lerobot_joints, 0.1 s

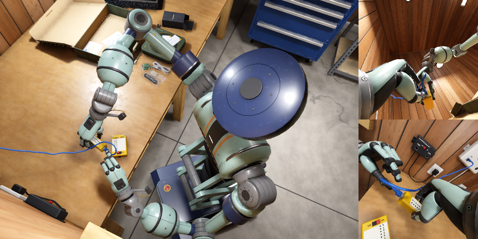R joints 133 51 -125 118 -95 48 -140, 533 -178 148, 6 -4 -100, 87 48 3, 26, tips 14 24 125, 25 64 126, 6 65 126, -10 42 56. L joints 27 9 -28 105 117 -36 -70, 493 -92 164, 19 -97 -16, -7 15 -99, 16, tips 15 -25 124, 16 -68 126, 6 -44 74, -10 -40 66. Torso joints 335. Camera 406 316 1142, -20 -42 -88, -94 35 4
{"right_j1.pos": 132.7, "right_j2.pos": 50.7, "right_j3.pos": -124.6, "right_j4.pos": 117.7, "right_j5.pos": -94.8, "right_j6.pos": 47.8, "right_j7.pos": -140.4, "right_grip.pos": 27, "right_thumb_x.pos": 14.2, "right_thumb_y.pos": 23.8, "right_thumb_z.pos": 124.6, "right_index_x.pos": 24.9, "right_index_y.pos": 64.3, "right_index_z.pos": 125.9, "right_middle_x.pos": 6.1, "right_middle_y.pos": 64.9, "right_middle_z.pos": 125.8, "right_ring_x.pos": -9.9, "right_ring_y.pos": 42.5, "right_ring_z.pos": 56.2, "left_j1.pos": 26.6, "left_j2.pos": 9.4, "left_j3.pos": -28.5, "left_j4.pos": 105.2, "left_j5.pos": 117.4, "left_j6.pos": -36.0, "left_j7.pos": -70.0, "left_grip.pos": 16, "left_thumb_x.pos": 15.3, "left_thumb_y.pos": -25.2, "left_thumb_z.pos": 124.0, "left_index_x.pos": 15.5, "left_index_y.pos": -68.0, "left_index_z.pos": 125.5, "left_middle_x.pos": 6.0, "left_middle_y.pos": -43.8, "left_middle_z.pos": 73.9, "left_ring_x.pos": -9.9, "left_ring_y.pos": -40.4, "left_ring_z.pos": 65.9, "t1.pos": 335.0}

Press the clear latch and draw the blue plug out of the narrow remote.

{"right_j1.pos": 132.7, "right_j2.pos": 50.8, "right_j3.pos": -124.6, "right_j4.pos": 117.8, "right_j5.pos": -94.7, "right_j6.pos": 47.8, "right_j7.pos": -140.4, "right_grip.pos": 11, "right_thumb_x.pos": 18.2, "right_thumb_y.pos": 57.4, "right_thumb_z.pos": 113.1, "right_index_x.pos": 21.7, "right_index_y.pos": 47.0, "right_index_z.pos": 119.9, "right_middle_x.pos": 5.5, "right_middle_y.pos": 48.5, "right_middle_z.pos": 118.9, "right_ring_x.pos": -9.8, "right_ring_y.pos": 41.7, "right_ring_z.pos": 56.6, "left_j1.pos": 27.0, "left_j2.pos": 8.4, "left_j3.pos": -30.0, "left_j4.pos": 103.3, "left_j5.pos": 118.5, "left_j6.pos": -35.3, "left_j7.pos": -72.6, "left_grip.pos": 15, "left_thumb_x.pos": 15.3, "left_thumb_y.pos": -25.6, "left_thumb_z.pos": 125.0, "left_index_x.pos": 15.5, "left_index_y.pos": -67.9, "left_index_z.pos": 125.6, "left_middle_x.pos": 6.4, "left_middle_y.pos": -43.7, "left_middle_z.pos": 74.3, "left_ring_x.pos": -9.9, "left_ring_y.pos": -40.4, "left_ring_z.pos": 66.7, "t1.pos": 335.2}
